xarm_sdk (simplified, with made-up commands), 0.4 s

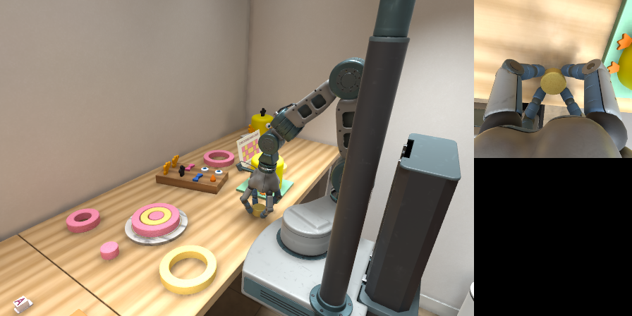R 272 -127 24, 11 0 -99, -60 -80 -6, 49, tips 0 -34 157, 34 0 157, 0 34 157, -33 0 157. Base. Camera -122 658 609, 48 -77 -41, -84 -54 3
arm.set_servo_cartesian([271.8, -126.8, 24.2, -176.4, -5.2, -37.3])
arm.set_gripper_position(257)
arm.move_thumb(0.0, -33.6, 156.7)
arm.move_index(34.1, 0.0, 156.8)
arm.move_middle(0.0, 34.0, 156.8)
arm.move_ring(-33.1, 0.0, 157.1)
base.move(0.0, 0.0, 0.0)

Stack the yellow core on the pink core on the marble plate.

arm.set_servo_cartesian([272.4, -126.4, 26.7, -176.4, -5.3, -37.3])
arm.set_gripper_position(240)
arm.move_thumb(0.0, -32.1, 156.7)
arm.move_index(33.3, 0.0, 156.6)
arm.move_middle(0.0, 33.1, 156.7)
arm.move_ring(-31.0, 0.0, 156.9)
